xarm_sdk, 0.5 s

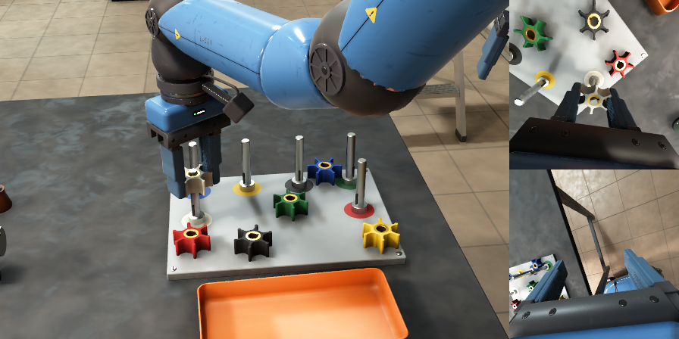R 583 -37 171, 32 11 -94, -25 -95 -20, 94. L 571 423 79, 0 0 -100, -45 89 0, 44. Camera -226 497 571, 84 -16 -52, -21 -98 -3
right.set_servo_cartesian([583.2, -36.7, 171.3, -167.9, -16.0, -18.3])
right.set_gripper_position(850)
left.set_servo_cartesian([571.2, 423.0, 79.0, -179.9, -0.1, -153.5])
left.set_gripper_position(395)

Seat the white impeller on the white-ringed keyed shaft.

right.set_servo_cartesian([583.2, -36.9, 171.2, -167.9, -16.0, -18.3])
left.set_servo_cartesian([571.5, 423.1, 66.2, -179.9, 0.0, -153.5])
left.set_gripper_position(308)
